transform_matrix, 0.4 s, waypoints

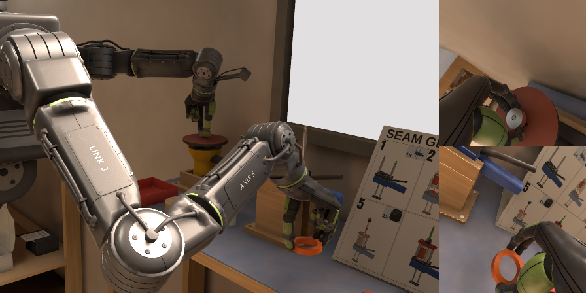R 456 -385 83, 0 -1 -100, 99 -11 0, 50, tips 15 12 125, 24 76 125, 6 77 125, -10 43 56, -22 42 51. L 598 152 166, 1 -1 -100, -43 -90 0, 23, tips 13 -27 124, 24 -65 125, 6 -64 125, -10 -42 56, -22 -41 51. Base. Camera -193 -981 465, 58 78 -24, 81 -59 4
right matrix: 0.114 0.993 0.004 0.456 0.993 -0.114 -0.007 -0.385 -0.006 0.004 -1.000 0.083; gripper: 0.050; thumb: 0.015 0.012 0.125; index: 0.024 0.076 0.125; middle: 0.006 0.077 0.125; ring: -0.010 0.043 0.056; little: -0.022 0.042 0.051
left matrix: 0.904 -0.428 0.008 0.598 -0.428 -0.904 -0.007 0.152 0.010 0.003 -1.000 0.166; gripper: 0.023; thumb: 0.013 -0.027 0.124; index: 0.024 -0.065 0.125; middle: 0.006 -0.064 0.125; ring: -0.010 -0.042 0.056; little: -0.022 -0.041 0.051
base: 0.000 0.000 0.000

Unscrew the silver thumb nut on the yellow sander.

right matrix: 0.114 0.993 0.004 0.456 0.993 -0.114 -0.006 -0.385 -0.006 0.005 -1.000 0.083; gripper: 0.035; thumb: 0.016 0.026 0.124; index: 0.023 0.069 0.125; middle: 0.006 0.071 0.124; ring: -0.011 0.043 0.055
left matrix: 1.000 -0.027 -0.002 0.598 -0.027 -1.000 0.001 0.151 -0.002 -0.001 -1.000 0.167; gripper: 0.024; thumb: 0.013 -0.025 0.124; index: 0.024 -0.067 0.125; middle: 0.006 -0.067 0.125; ring: -0.011 -0.042 0.056; little: -0.021 -0.040 0.052
